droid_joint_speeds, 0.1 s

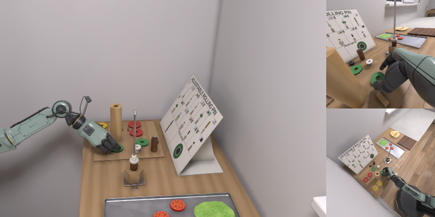R joints 10 9 108 -28 -71 88, 676 -177 843, 67 6 -74, 9 -100 0, 28, tips 19 24 149, 19 89 150, 8 53 89, -13 48 80. Torso joints 564. Camera 192 -1276 1643, 49 74 -46, 85 -52 6

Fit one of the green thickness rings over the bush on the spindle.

[-0.01, -0.01, -0.13, -0.03, 0.12, 0.08, 0.83, 0.000, 0.015, 0.000, 0.000, -0.018, 0.004, 0.000, 0.000, 0.000, 0.000, 0.000, 0.000, 0.000]
